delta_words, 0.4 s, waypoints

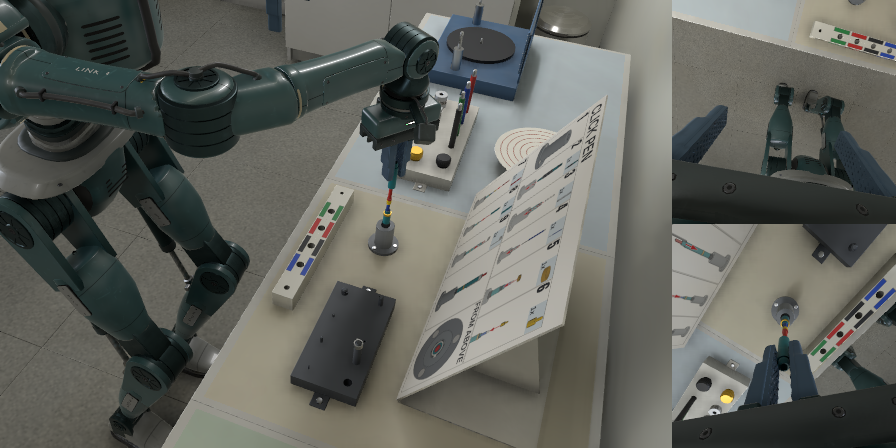R 115 628 757, 0 100 2, -87 1 -48, 12. L -56 465 962, 0 100 0, -35 0 -94, 110. Base. Camera 803, 3 70 71, 100 -4 0

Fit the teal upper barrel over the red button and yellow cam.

R down 20 ccw 4 close 12 L right 0
